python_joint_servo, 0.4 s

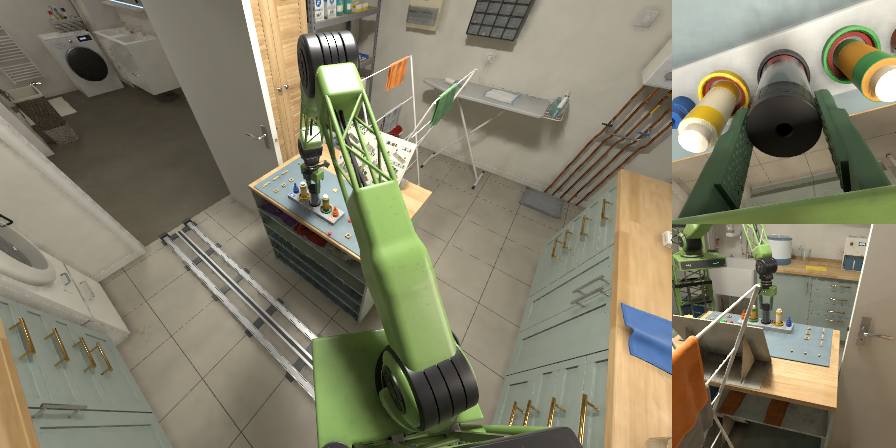R joints -11 55 94 0 31 -118, 909 172 968, 0 0 -100, -77 -64 0, 50. Torso joints 842. Base. Head -8 50. Camera 16 184 1759, 64 -9 -77, -14 -99 0
arm.servo_j([-0.199, 0.959, 1.644, 0.004, 0.542, -2.068])
arm.gripper.move(0.050)
torso.move(0.842)
base.move(0.000, 0.000, 0.000)
head.move(-0.139, 0.872)

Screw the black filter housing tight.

arm.servo_j([-0.199, 0.961, 1.645, 0.008, 0.537, -1.389])
arm.gripper.move(0.041)
head.move(-0.136, 0.872)
